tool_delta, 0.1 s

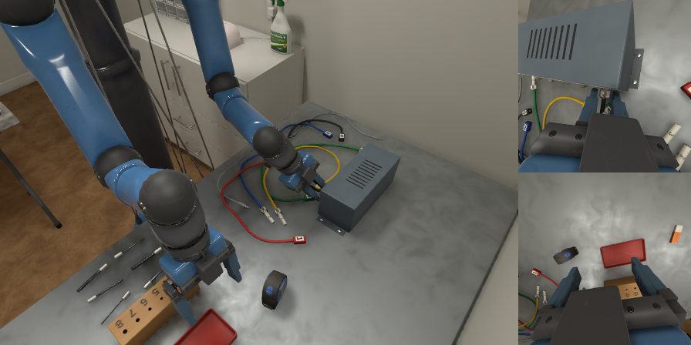R -109 564 262, 14 98 -17, -69 -3 -72, 94. L 129 702 608, 60 80 -2, -61 43 -67, 26. Base. Camera 1553, -3 71 70, 100 5 0

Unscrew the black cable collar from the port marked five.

R500500500 L499499501542499521500 B500500500
